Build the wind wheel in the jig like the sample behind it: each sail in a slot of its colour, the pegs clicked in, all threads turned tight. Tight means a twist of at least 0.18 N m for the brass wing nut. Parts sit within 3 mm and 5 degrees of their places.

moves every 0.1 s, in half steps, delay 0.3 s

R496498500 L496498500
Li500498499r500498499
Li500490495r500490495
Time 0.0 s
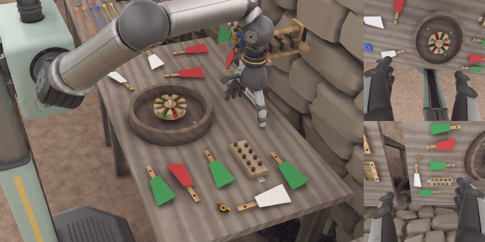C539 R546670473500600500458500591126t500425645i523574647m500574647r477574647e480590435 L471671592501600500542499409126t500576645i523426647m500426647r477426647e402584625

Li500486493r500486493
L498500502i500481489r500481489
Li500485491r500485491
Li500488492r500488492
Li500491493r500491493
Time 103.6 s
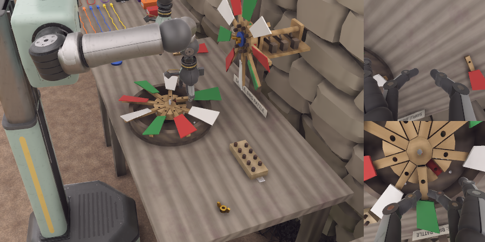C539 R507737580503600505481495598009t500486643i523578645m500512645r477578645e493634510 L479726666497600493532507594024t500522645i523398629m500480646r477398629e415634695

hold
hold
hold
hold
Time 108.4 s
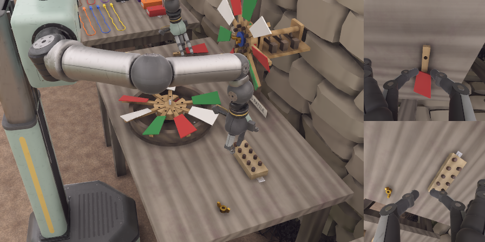C539 R545727496504600506557493582022t500480645i523602629m500519646r477600632e481631455 L500750708521598503470504595024t500522645i523398629m500480646r477398629e417648696

hold
R498498502
hold
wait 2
L506514500
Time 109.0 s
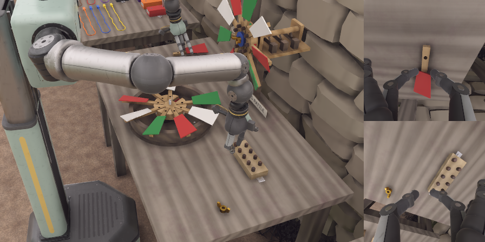C539 R545726496504600506557493582022t500480645i523602629m500519646r477600632e481631456 L500750708522598503470504595024t500522645i523398629m500480646r477398629e417648696

L512530502t500499500m500501500
R498500498 L508532500t500495500m500504500
L502524500m500504500
L498512500t500495500m500504500
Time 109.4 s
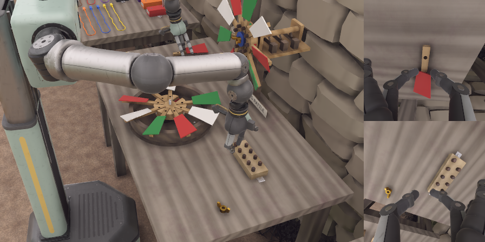C539 R545726497504600506557493582022t500480645i523602629m500519646r477600632e481631456 L500752708522598503470504595024t500522645i523398629m500480646r477398629e418648695

Lt500496500m500504500
Lt500496500m500505500
Lt500501500m500501500
Lt500489495i500502502m500517492r500502502
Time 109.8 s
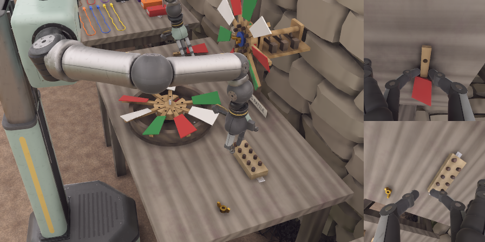C539 R544726496504600506557493582022t500480645i523602629m500519646r477600632e481631456 L502757708522598503469504595015t500517645i523398629m500484646r477398629e420651694

Lt500477489i500505504m500533480r500505504
Lt500469482i500506505m500542470r500506505
L498498496i500506505r500506505
L498478496t500471483i500506505r500506505e504488500
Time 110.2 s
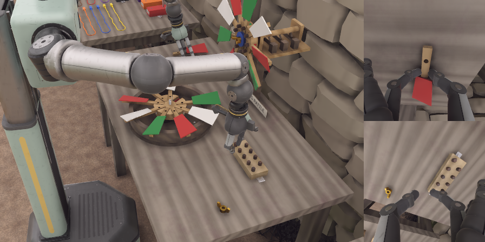C539 R545727496504600506557493582022t500480645i523602629m500519646r477600632e481631456 L502757708522598503470503595011t500516644i523399630m500488646r477398630e420651694

L498456498t500473486i500507505m500539474r500506505e496478502
L498446500t500479490i500507504m500532481r500507505e494476504
L496450500t500485494i500507504m500525488r500507504e496478504
L498468498t500487495i500507504m500520491r500504503
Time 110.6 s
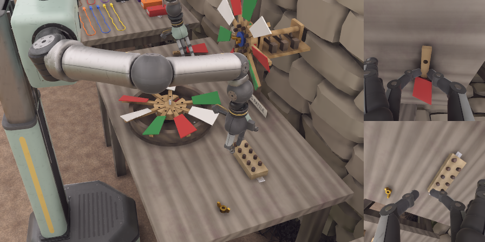C539 R545727497504600506557493582022t500480645i523602629m500519646r477600632e481631456 L502754708521598503470504595009t500514643i523406636m500488645r477406636e420650694

L498486498i500507504r500503502
L498500498500498500500i500507504r500503502
Li500507503r500501500
hold
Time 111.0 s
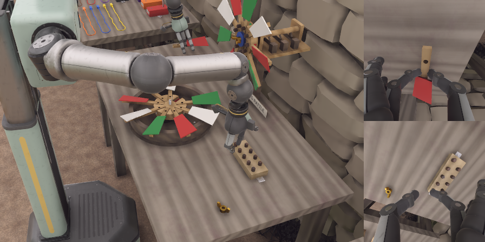C539 R544726496504600506557493582022t500480645i523602629m500519646r477600632e481631456 L501746708522598503470504595010t500515644i523415641m500487646r477413641e418645695

Lr500500499
Lr500503502
L496496500r500505503
hold
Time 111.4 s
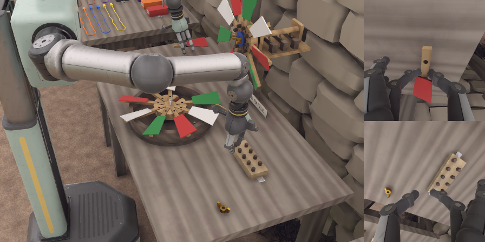C539 R545726496504600506557493582022t500480645i523602629m500519646r477600632e481631456 L502746708522598503469504595010t500515644i523423645m500487646r477415642e418645695

Lr500501500
hold
Lr500501500
hold
L498492484r500503501
L497484460498496498500
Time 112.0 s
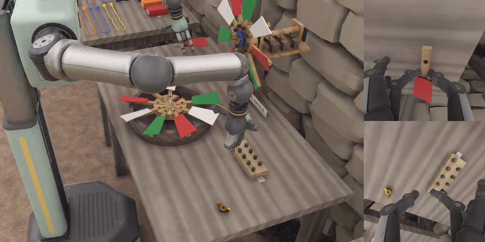C539 R545726496504600506557493582022t500480645i523602629m500519646r477600632e481631456 L501746708522598503469504595010t500515644i523423645m500487646r477419644e418645695

L497476428498490498500
L498474398498486498500
L498474378498482496500
L497476372496482496500e520488490
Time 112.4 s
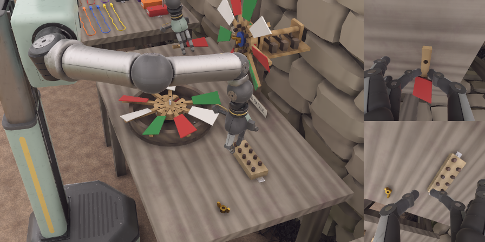C539 R545726497504600506557493582022t500480645i523602629m500519646r477600632e481631456 L501744700522597503465505594010t500515644i523423645m500487646r477422645e416644696

L499476372496482496500t500485494m500523489
L499474370496482496500
L497476370496482498500
L499476370496482498500t500482492m500527486
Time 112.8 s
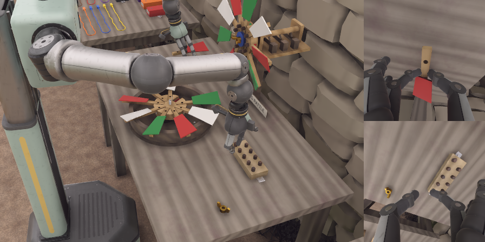C539 R545727496504600506557493582022t500480645i523602629m500519646r477600632e481631456 L501739676524597504455508589010t500515644i523423645m500487646r477422645e417643696

L499476372498482496500t500479490m500531482e571488457
L499476372498482496500t500482492m500527486r500501501e577482448
L499476372496482496500t500479490m500531482e579484440
L499476372496482496500t500476487m500535478r500501500e584470424
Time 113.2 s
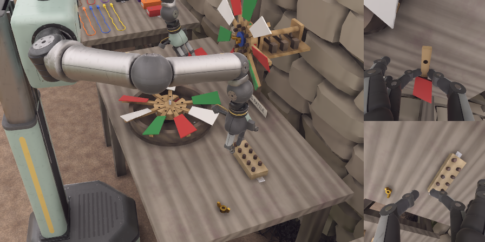C539 R545726496504600506557493582022t500480645i523602629m500519646r477600632e481631456 L501734648526596505444511582010t500515644i523423645m500487646r477422645e427642691

L497476370498480496500t500474485m500539474e586458408
L497476372498480494500t500471483m500542470e582448388
L498490376498482494500r500499500e572448379
L498514386498484496500e562476385
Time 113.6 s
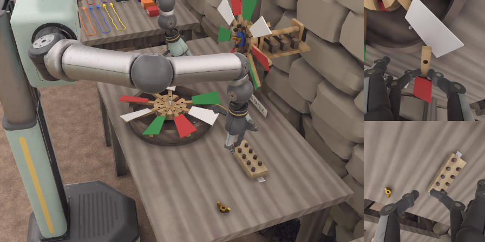C539 R545727496504600506557493582022t500480645i523602629m500519646r477600632e481631456 L501729616528596507432515572009t500514644i523423645m500487646r477423645e449634672

L496534418498488498500t500474485m500540473
L497544460498494498500t500477488m500536477r500501500
L498538492t500480490i500501501m500533481
L498518502t500485494i500503501m500525488r500503501
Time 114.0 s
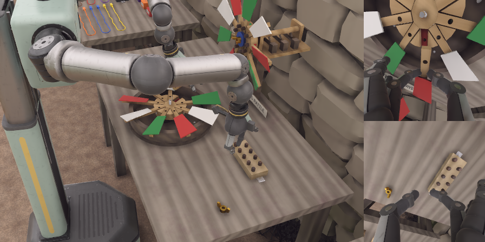C539 R545727496504600506557493582022t500480645i523602629m500519646r477600632e481631456 L501731592530595510425517563009t500514643i523423645m500487646r477422645e463629648

Lt500488495i500502501m500521490r500501501
Li500500501
Li500498500r500499500
L496502502500500498500
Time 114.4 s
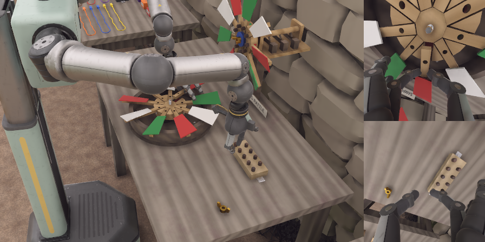C539 R545727497504600506557493582022t500480645i523602629m500519646r477600632e481631456 L501736591530595509424518563010t500515644i523425646m500487646r477424646e464633646

L496508502502498496500
L496514502504498496500
L496516502
L496514500t500493498m500511496
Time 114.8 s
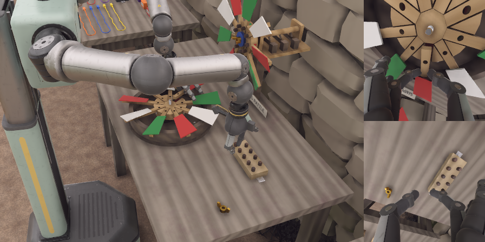C539 R545727496504600506557493582022t500480645i523602629m500519646r477600632e481631456 L501737590531595510424519563010t500515644i523423646m500487646r477424646e464633646

L494512498t500499500m500501500
L494508498t500501500m500499500
hold
Lt500501499m500500499
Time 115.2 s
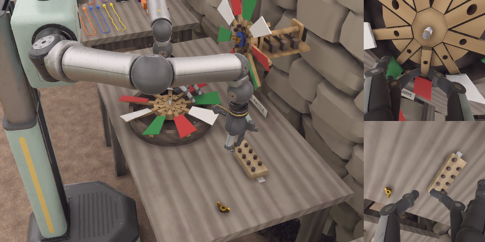C539 R545727496504600506557493582022t500480645i523602629m500519646r477600632e481631456 L500740590532594511424518562011t500515644i523423646m500487646r477424646e465635644

Lm500499499
Lt500504500m500497500
Lt500504500m500497500
Lt500502500
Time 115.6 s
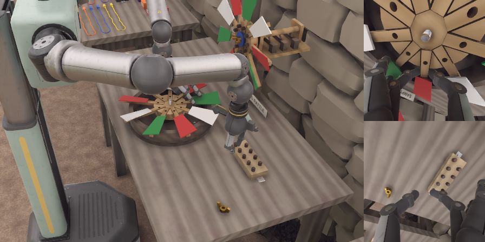C539 R545727496504600506557493582022t500480645i523602629m500519646r477600632e481631456 L500741590532594511424518562015t500517644i523423646m500485646r477424646e465636644

Lm500499500
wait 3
L498500504
hold
hold
L498498502
